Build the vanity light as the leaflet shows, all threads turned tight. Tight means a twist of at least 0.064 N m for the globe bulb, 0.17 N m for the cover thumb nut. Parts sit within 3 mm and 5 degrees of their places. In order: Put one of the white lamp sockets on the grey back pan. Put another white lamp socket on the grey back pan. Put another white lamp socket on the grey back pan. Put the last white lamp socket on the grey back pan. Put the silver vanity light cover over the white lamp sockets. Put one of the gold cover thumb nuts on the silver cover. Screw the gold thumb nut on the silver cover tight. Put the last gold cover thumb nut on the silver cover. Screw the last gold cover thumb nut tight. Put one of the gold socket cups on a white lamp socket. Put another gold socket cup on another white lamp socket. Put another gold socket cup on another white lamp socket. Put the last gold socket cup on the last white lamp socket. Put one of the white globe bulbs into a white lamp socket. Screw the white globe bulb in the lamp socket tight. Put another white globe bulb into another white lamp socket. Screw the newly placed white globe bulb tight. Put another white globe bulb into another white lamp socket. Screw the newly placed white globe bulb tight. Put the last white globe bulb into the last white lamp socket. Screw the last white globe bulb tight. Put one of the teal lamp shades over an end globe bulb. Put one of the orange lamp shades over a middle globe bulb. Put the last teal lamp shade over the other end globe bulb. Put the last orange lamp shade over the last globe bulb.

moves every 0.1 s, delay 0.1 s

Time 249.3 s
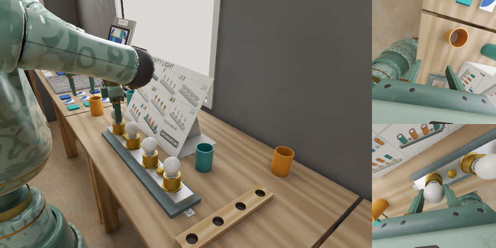C528 R437601446499600500530500405046e472536383 L397590476500600500580500561060e335507500

R500502499500557500500e500499501
R500502499500557500500
R500502499500557500500
R500502499500556500500
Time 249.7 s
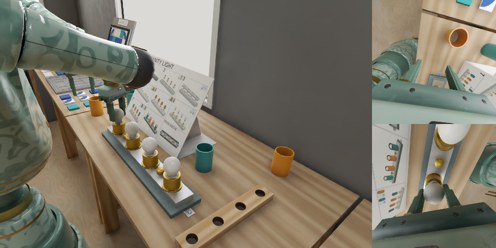C528 R437601446500600500448500414046e472537383 L397590476500600500580500561060e335507500

R500502499500552500500
R500502499500533500500
R500502499500512500500
hold
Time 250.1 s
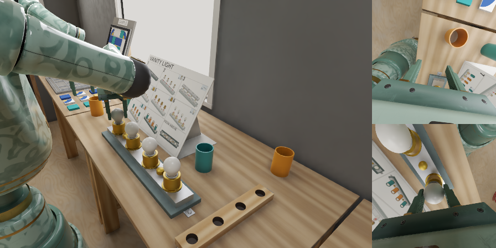C528 R437601446500600500405500467046e470542381 L397590476500600500580500561060e335507500

hold
R500502499500500500510
hold
R500500500500496500500
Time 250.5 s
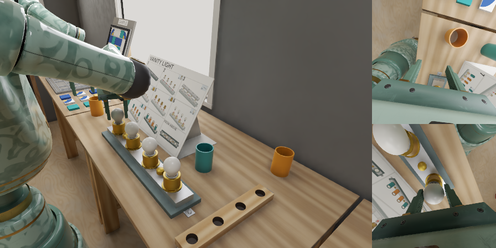C528 R437602446500600500405500469056e470542381 L397591476500600500580500561060e335507500

R500499500500476500500
R500498500500455500500
R500498500499445500500
R500499500499444500500
